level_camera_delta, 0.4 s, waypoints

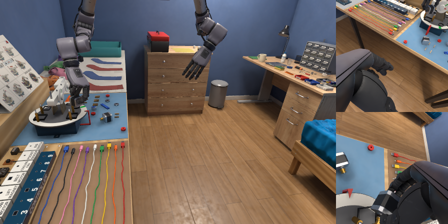R -391 398 856, -34 94 -6, 85 28 -45, 35, tips 15 21 124, 23 71 126, 5 71 125, -12 42 56, -28 40 51. L 130 300 1084, -36 81 47, 39 -32 86, 96, tips 15 12 123, 26 -105 124, 5 -106 125, -16 -106 122, -40 -102 103. Base. Camera 568, 2 46 89, 100 -5 0

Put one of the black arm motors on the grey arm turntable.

R472504502503441499485t502527492i499485496m500486495r500500500l500499500 L500500500 B500500500
